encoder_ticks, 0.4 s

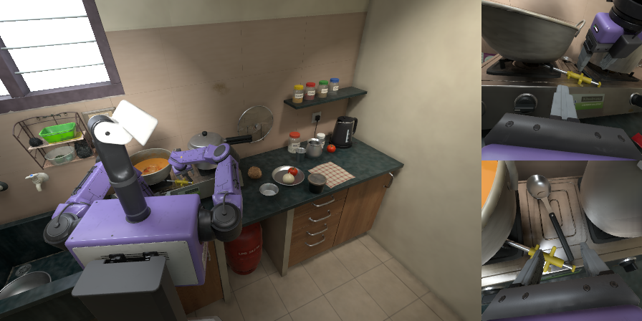R joints 105 5 59 73 65 61 36, 655 14 184, 54 4 -84, 33 -93 17, 70. L joints 111 -6 29 117 -15 118 120, 516 87 156, 98 11 -14, 11 -99 0, 0. Torso joints 818. Base. Camera -432 -299 974, 83 -1 -55, -4 -100 -5
3241,2109,2724,2874,2784,2748,2461,70,3309,1977,2376,3381,1873,3387,3410,0,818,0,0,2048

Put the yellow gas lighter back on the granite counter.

3243,2182,2726,3007,2694,2698,2652,90,3309,1977,2376,3381,1873,3386,3411,0,818,0,0,2048
